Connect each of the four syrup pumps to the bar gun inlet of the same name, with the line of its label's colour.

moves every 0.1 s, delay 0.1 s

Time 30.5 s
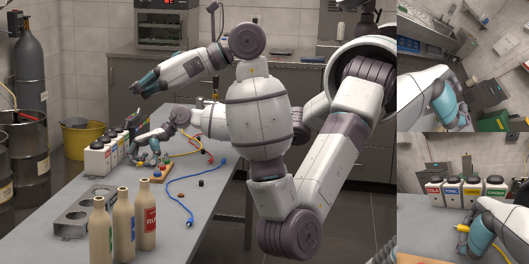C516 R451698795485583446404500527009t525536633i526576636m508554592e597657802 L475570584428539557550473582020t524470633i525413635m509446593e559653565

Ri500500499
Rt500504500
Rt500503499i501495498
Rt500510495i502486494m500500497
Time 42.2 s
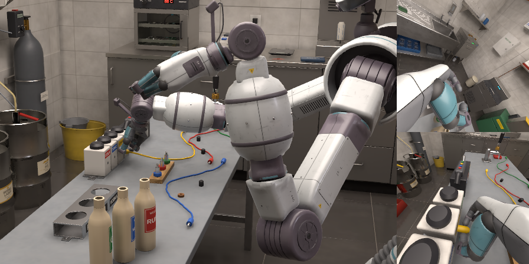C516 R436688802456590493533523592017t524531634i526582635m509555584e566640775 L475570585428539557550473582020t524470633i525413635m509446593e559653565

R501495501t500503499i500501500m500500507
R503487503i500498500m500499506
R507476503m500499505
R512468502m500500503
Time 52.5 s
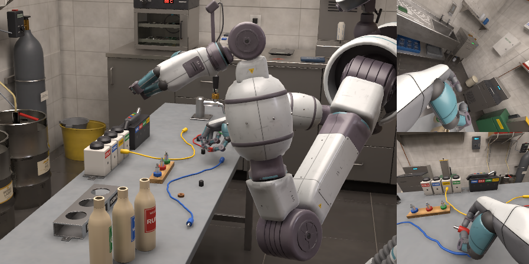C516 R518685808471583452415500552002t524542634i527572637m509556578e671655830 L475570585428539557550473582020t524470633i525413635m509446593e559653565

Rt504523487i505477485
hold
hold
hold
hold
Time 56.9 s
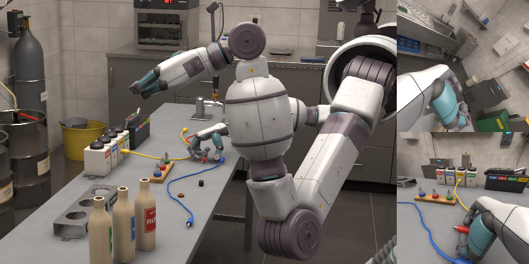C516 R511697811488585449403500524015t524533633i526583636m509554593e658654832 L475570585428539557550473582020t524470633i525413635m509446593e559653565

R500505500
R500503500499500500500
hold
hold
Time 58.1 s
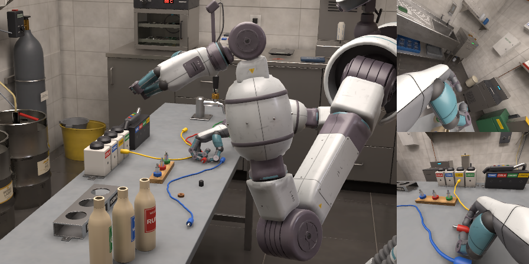C516 R511698810487583445403500524006t525538633i527575636m509554593e658655831 L475570585428539557550473582020t524470633i525413635m509446593e559653565

Rt499503500i500499500
Rt500507497i501492496m500500498
Rt501515493i503485491m500499496
R499501500t502521489i505479487
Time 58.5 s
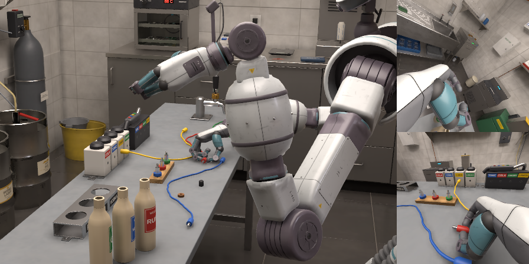C516 R511698810487583445403500524003t525540632i527572635m509554591e658655831 L475570585428539557550473582020t524470633i525413635m509446593e559653565

R500497500i504480488m500500496
R500491500t502519491i504482490m500500496
R500484500t502515494i503485493m500500496
R500479500t501511496i502489495m500500496
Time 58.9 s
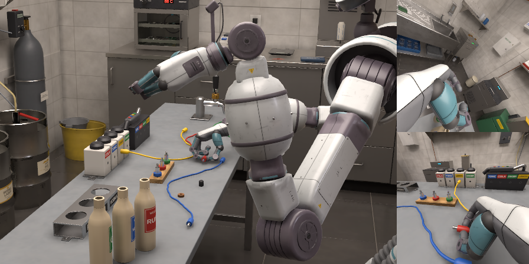C516 R511695810487583445403500524002t524541632i527572635m509554586e658654832 L475570585428539557550473582020t524470633i525413635m509446593e559653565

R500476500t501509497i502491496m500500496e500489508
R500477500t501509496m500500496
R500485501m500500496
hold
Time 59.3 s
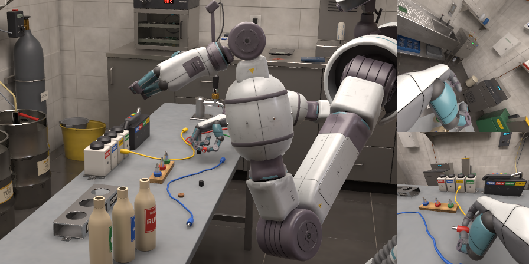C516 R511686811487583446403500524003t524540633i528572635m509554581e658650834 L475570585428539557550473582020t524470633i525413635m509446593e559653565

Rm500501498
hold
R500498501
R498488507499504499500
R496476515499509499500
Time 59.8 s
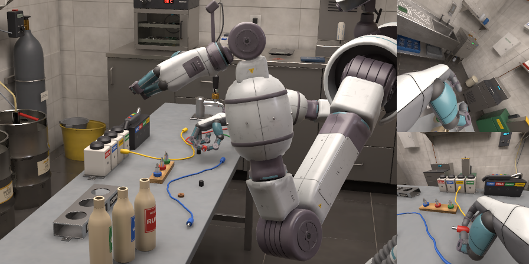C516 R511685811487583445403500524003t524540633i528572635m509555579e658649835 L475570585428539557550473582020t524470633i525413635m509446593e559653565

R494465523499513498500
R493458528498515498500t502510496i502490495m500501500
R491453530498516498500t502513494i502488493
R492454530499517497500t502515493i502486492
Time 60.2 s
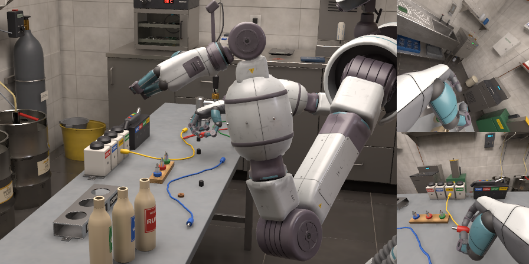C516 R508669821478582447410503543003t524540633i528572635m509555579e657643838 L475570585428539557550473582020t524470633i525413635m509446593e559653565

R492454529499517497500t503517492i502484491
R491454530498517498500t503519491i502482490
R491454529498517498500t504521489i503481488e484482509
R490456526499517497500
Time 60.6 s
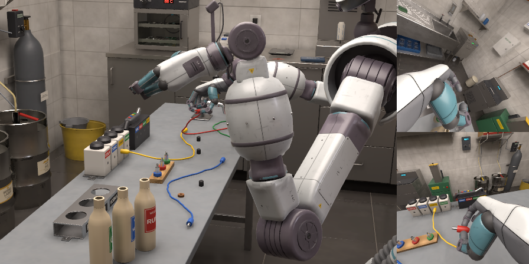C516 R504650834468581451423508564003t524540633i530571635m509556579e651637842 L475570585428539557550473582020t524470633i525413635m509446593e559653565

R488461519499518497500
R485468509498519497500i503482489
R482476498498519497500
R478481488499519497500
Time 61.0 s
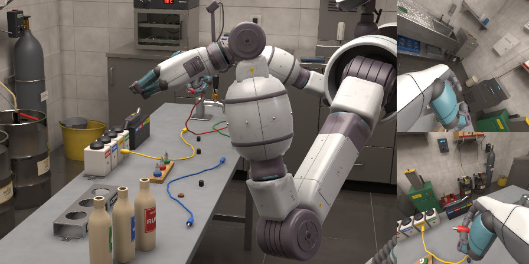C516 R498634841460581458444514581003t523540633i528571634m509556579e640632842 L475570585428539557550473582020t524470633i525413635m509446593e559653565

R475490477499519497500
R472498468498519497500e455503485
R471506462498519497500
R470510458499519497500
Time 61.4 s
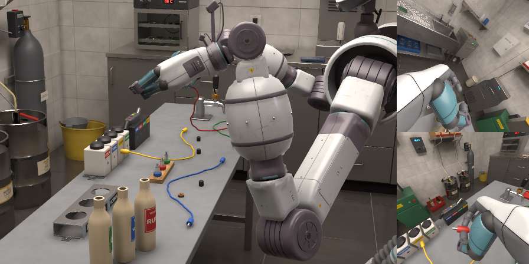C516 R487630832452582468469518593003t524540633i528571634m509556579e622634836 L475570585428539557550473582020t524470633i525413635m509446593e559653565

R468515455499518496500
R467519453498517496500e448507467
R467523454499515497500e453507466
R468526457499512498500e459508465
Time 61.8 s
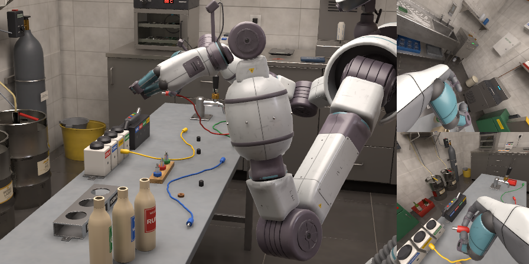C516 R474637814449583479495522597003t524540633i528571634m509556579e601637822 L475570585428539557550473582020t524470633i525413635m509446593e559653565

R470529459499509498500e464509465
R470530461500508499500e467508465
R471532462500508499500e470508465
R471532463499508499500t505519490i503484491e471507463
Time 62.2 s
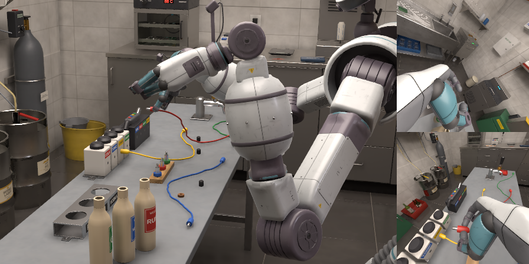C516 R461649797448584485509523597003t524540633i528571634m509556579e587641807 L475570585428539557550473582020t524470633i525413635m509446593e559653565

R471532464499507499500t505521489i503482490e472506462
R471533463500507499500e472504460
R472532463500507499500e472502459
R472532464499508499500e473499457
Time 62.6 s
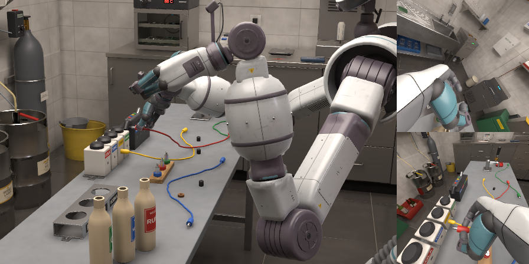C516 R449663782449585490520523595003t524540633i527571635m509556579e575642790 L475570585428539557550473582020t524470633i525413635m509446593e559653565

R473531467499508499500e474497457
R476530470499507499500e477495459
R482530479500505500500e485498469
R487528488e491496484
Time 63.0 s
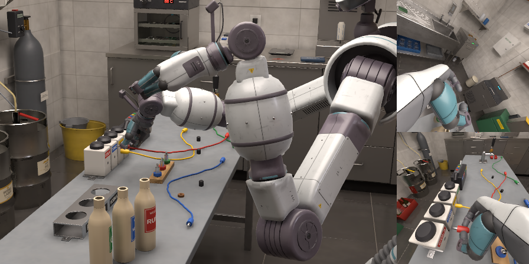C516 R439676768450586494531524592003t524540633i527571635m509556579e566641773 L475570585428539557550473582020t524470633i525413635m509446593e559653565

R492529496500500500500e495495496
R494526500e497494501
R497517501e499497502
R499506500
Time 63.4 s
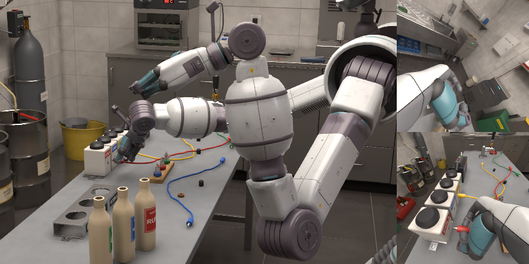C516 R435688766450586495532524592003t524540633i527571635m509556579e564639772 L475570585428539557550473582020t524470633i525413635m509446593e559653565

hold
Rt504518491i503485493m500500499
Rt504514493i502489495m500501498
Rt504510495i501493497
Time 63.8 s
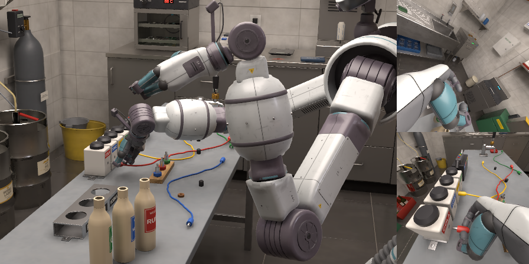C516 R435688766449586495532524592003t524540633i529571635m509556578e564639772 L475570585428539557550473582020t524470633i525413635m509446593e559653565

Rt503510495i500492496m500500499
Rm500499501
hold
hold
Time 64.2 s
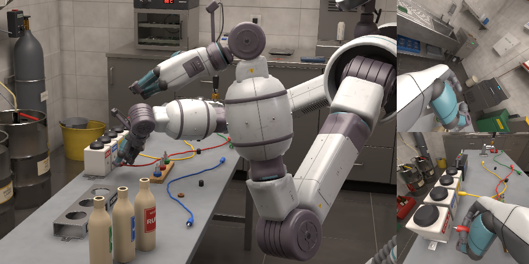C516 R435688766449586495532524592003t526540633i527572636m509556578e564639772 L475570585428539557550473582020t524470633i525413635m509446593e559653565

R500501501
R499501502
R497501502
R495500502e496492501
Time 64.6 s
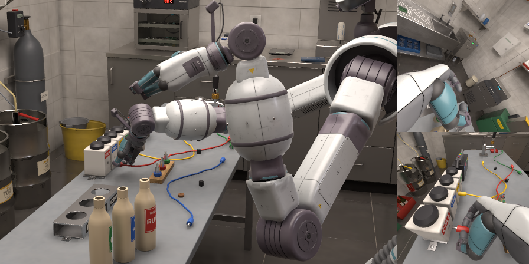C516 R434689767449586495532524592003t526540633i527572636m509556578e564638772 L475570585428539557550473582020t524470633i525413635m509446593e559653565

R495500501e495489502
R495499501t502511495i502490495e495489502
R495500501i501491495e495491500
R495500502t501510496i501491496e495491500
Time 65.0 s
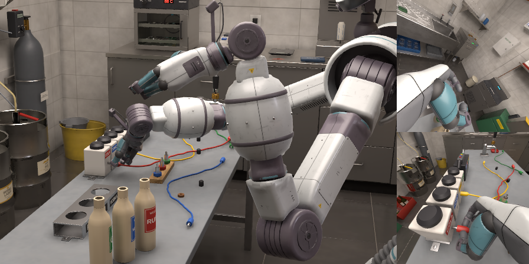C516 R432689767449586495532524592003t525540632i527572635m509556578e562634773 L475570585428539557550473582020t524470633i525413635m509446593e559653565

R495499501t502511496i501490495
Rt503512495i502488494
Rt504515494i503486493
Rt504517492i503484491
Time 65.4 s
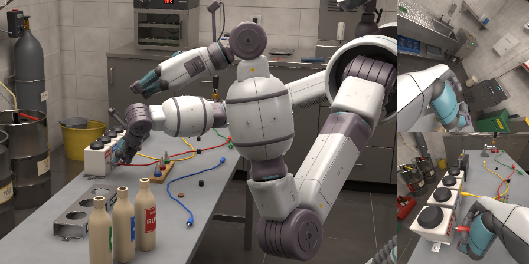C516 R432688767449586495532524592003t524541632i527572635m509556578e561633773 L475570585428539557550473582020t524470633i525413635m509446593e559653565

R498501501t505520490i504481489
R501500500i504480489
R505500499
R505500499i504481489
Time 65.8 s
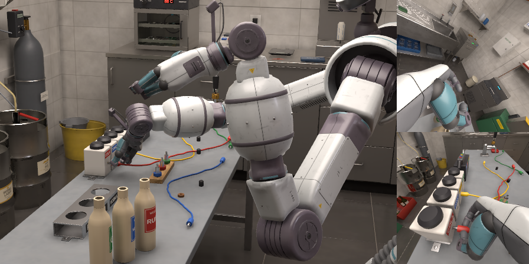C516 R433688767449586495532524592003t525541632i527571635m509556578e562634774 L475570585428539557550473582020t524470633i525413635m509446593e559653565

Rt503517492i503484491
R501499500t502513494i502488494m500501498
Rt502509496i502492496
Rm500500499
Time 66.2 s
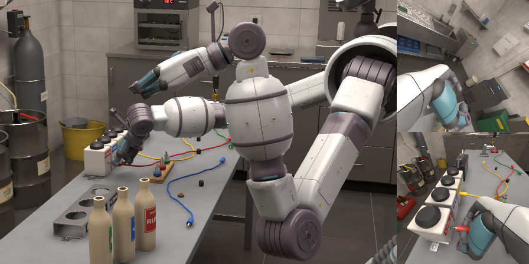C516 R434688767449586495532524592004t525540633i527572635m509557577e562634775 L475570585428539557550473582020t524470633i525413635m509446593e559653565

Rm500500501
hold
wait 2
R500500499
R499500499
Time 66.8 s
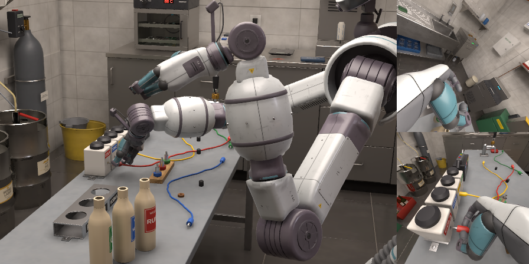C516 R434688767449586495532524592004t525540633i528572635m509557578e562634775 L475570585428539557550473582020t524470633i525413635m509446593e559653565

R499500499
R498500500
R497500501
R496500501
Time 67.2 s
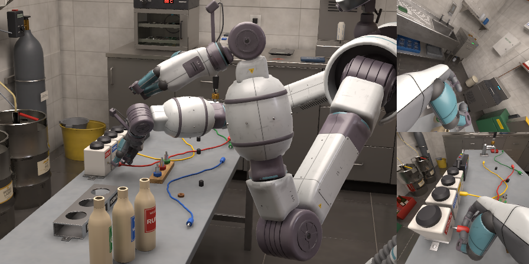C516 R433689767449586495532524592004t525540633i528572635m509557578e562634774 L475570585428539557550473582020t524470633i525413635m509446593e559653565

R495500501e496493498
R495500500e495491499
R497499500
Rt502511495i501489494m500499501
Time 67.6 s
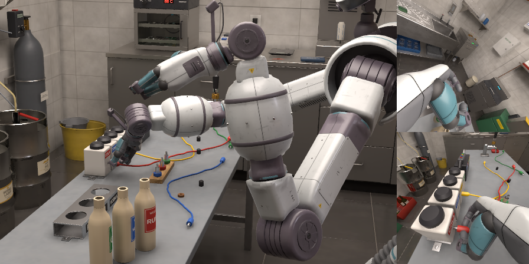C516 R431688767449586495532524592004t525540632i528572635m509557578e560631773 L475570585428539557550473582020t524470633i525413635m509446593e559653565

R498500500t503513495i502487493
Rt503516493i502485491
Rt504520491i504481489
R496500501500500499500t505526486i506476484
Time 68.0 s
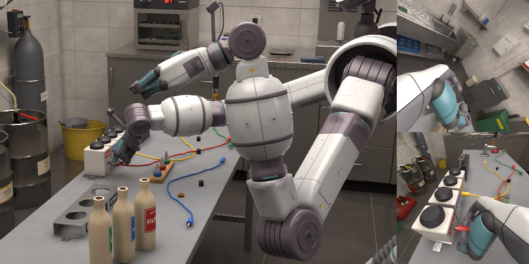C516 R431688767449586495532524592003t524540632i527572635m509556578e560631773 L475570585428539557550473582020t524470633i525413635m509446593e559653565

R494499501e493489496
R492499501t506527485i506475484e490486496
R491500501499502499500e490486491
R490500501499503499500e489486487
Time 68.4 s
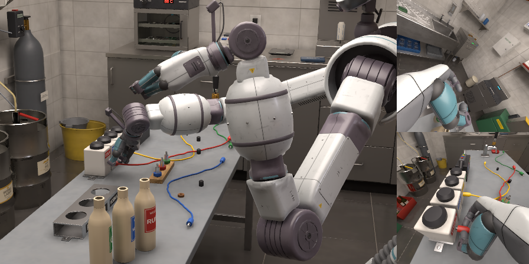C516 R430688767450587495532524592002t524541632i527571634m509556578e558627771 L475570585428539557550473582020t524470633i525413635m509446593e559653565

R489500501500503500500e489486485
R489500501t505526486
hold
hold
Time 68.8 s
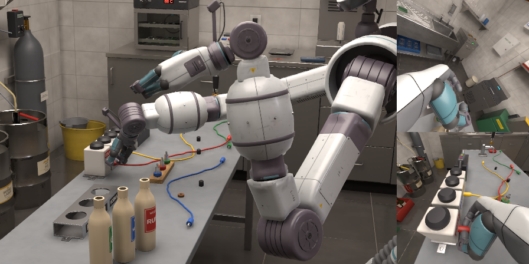C516 R428688768450586497536524590002t522541632i527572635m509556578e556625769 L475570585428539557550473582020t524470633i525413635m509446593e559653565

hold
hold
hold
R496500500
R498500500e498495502
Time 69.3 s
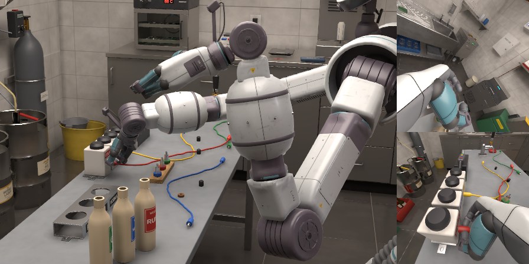C516 R428688768450586497536524590002t522542632i527572635m509556578e556625770 L475570585428539557550473582020t524470633i525413635m509446593e559653565

R500500499e499493505
R501500499500500500500e500494505
R501500499e500497503
hold
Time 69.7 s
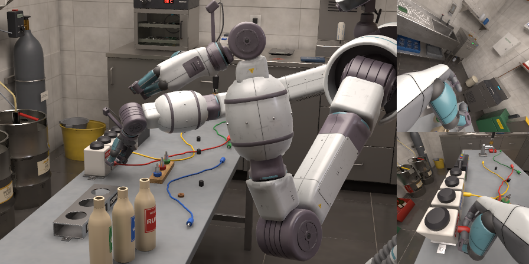C516 R428688768449586497535524590002t522541633i527571635m509556578e556623772 L475570585428539557550473582020t524470633i525413635m509446593e559653565

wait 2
Rt503514493i503486493
Rt500499500i500499500
Ri499500500
Ri499501500
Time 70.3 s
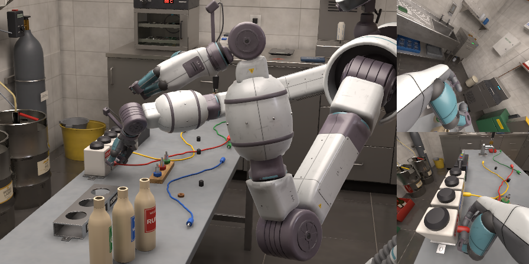C516 R429688768449586497535524590004t523539633i528572635m509556578e556623772 L475570585428539557550473582020t524470633i525413635m509446593e559653565

Rt500500499
Rt500499499i500501499
Rt500496499i499504499m500500501
Rt501492500i499510499m500499506
Rt501494501i498511500m500498509
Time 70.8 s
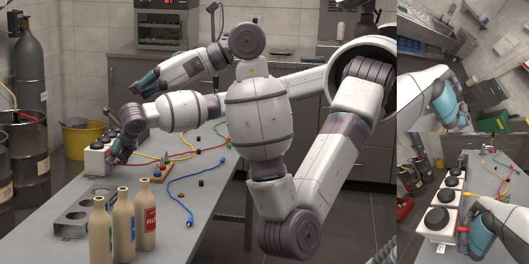C516 R429688768450586497535524590009t523537632i527576635m509556579e556623772 L475570585428539557550473582020t524470633i525413635m509446593e559653565

Rt501499501i499506501m500498509
R501496501i500500501m500500507
R502488502m500501505e500492510
R504480503m500501504e501489514
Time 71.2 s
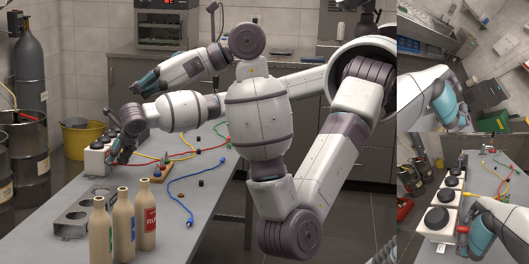C516 R429687768450586497535524590014t524534633i526583635m509554590e556622774 L475570585428539557550473582020t524470633i525413635m509446593e559653565

R506474501e502490515
R509469498e504491517
R512464498e505490520
R513463497e505489520
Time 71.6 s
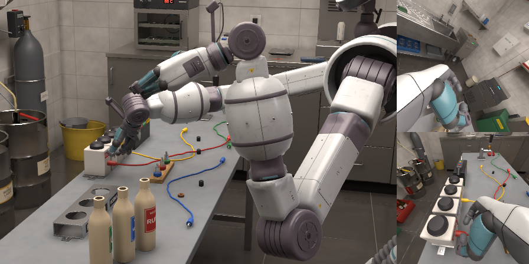C516 R432675768449586497535524590014t524534633i526582635m509554593e558618782 L475570585428539557550473582020t524470633i525413635m509446593e559653565

R513469497e504486518
R510479498e502488513
hold
hold
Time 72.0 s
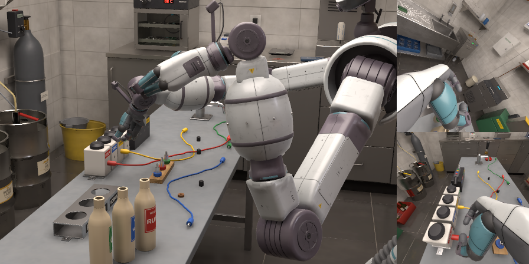C516 R437663767449586497535524590014t524534633i526582635m509554593e559614787 L475570585428539557550473582020t524470633i525413635m509446593e559653565

R499501500
hold
hold
hold
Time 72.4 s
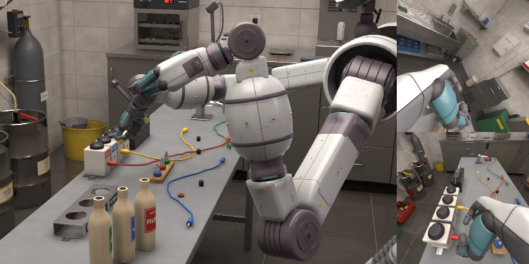C516 R437664767450586497535524590014t524534633i526582635m509554593e559614787 L475570585428539557550473582020t524470633i525413635m509446593e559653565

B500499500
B501496500
R500500500 B501493500
B501490500
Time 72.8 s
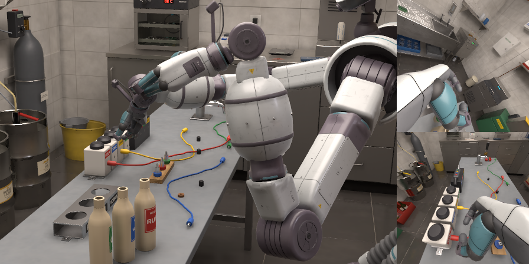C516 R437664768450586497535524590014t524534633i526582635m509554593e559614788 L475570586428539557550473582020t524470633i525413635m509446593e559653566

B501488500
B502485500
B503483500
B503480500
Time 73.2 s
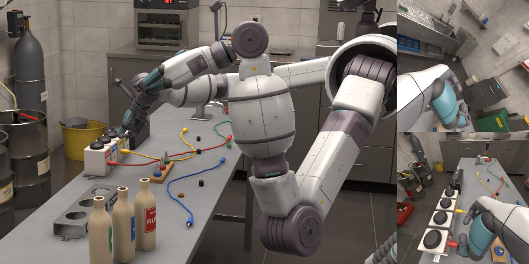C516 R439663774450586497535524590014t524534633i526582635m509554593e561613794 L477570592428539557550473582020t524470633i525413635m509446593e561653572

B503478500
B503475500
B503473499
B504471499
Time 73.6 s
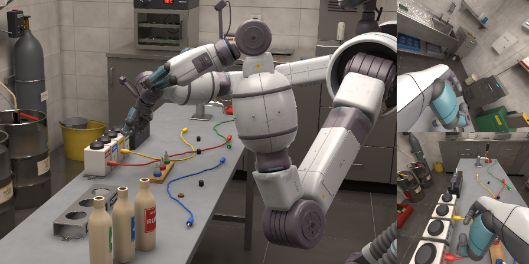C516 R442664784450586497536524590014t524534633i526582635m509554593e565614804 L480570602428539557550473582020t524470633i525413635m509446593e564653582

B504469500
B504467500
B504466500
B505465500
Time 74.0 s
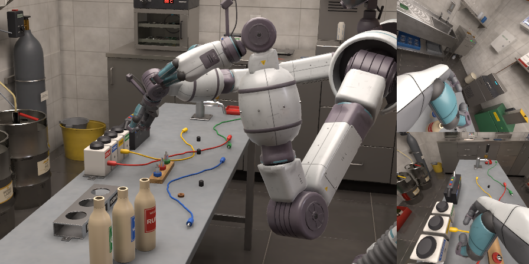C516 R447664798450586497536524590014t524534633i526582635m509554593e569614817 L485570615428539557551473582020t524470633i525413635m509446593e569653595

B505463500
B505462500
B505461499
B505460499
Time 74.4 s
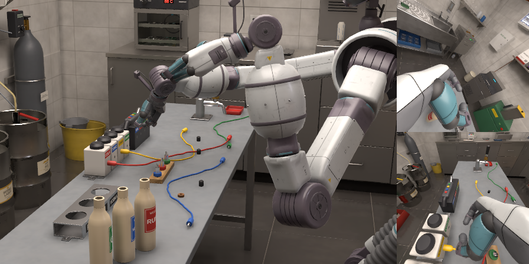C516 R452664813450586497536524590014t524534633i526582635m509554593e574614833 L490570631428539557551473582020t524470633i525413635m509446593e574653611

B505459500
B506459500
B506459500
B505459500
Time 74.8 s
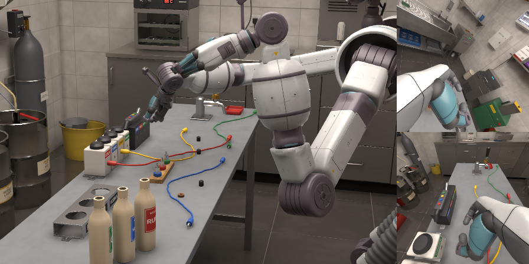C516 R458663830449586497536524590014t524534633i526582635m509554593e580613850 L495570648428539557551473582020t524470633i525413635m509446593e579653628

B505460500
B505460499
B505460499
B505461500
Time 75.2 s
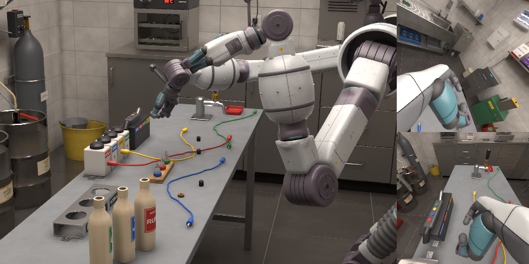C516 R464664847449586497536524590014t524534633i526582635m509554593e586614866 L501570664428539558551473582020t524470633i525413635m509446593e585653644

B505462500
B505464500
B505465500
B505466500
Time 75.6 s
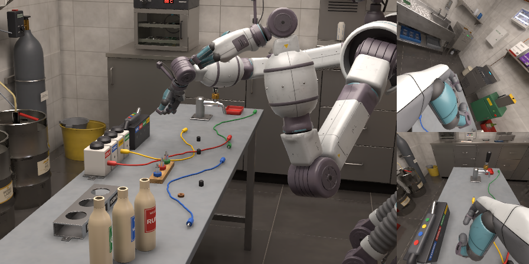C516 R468664862449586497536524590014t524534633i526582635m509554593e591614881 L506570679428539557551473582020t524470633i525413635m509446593e590653659

B504468500
B504470499
B504471499
B504473500
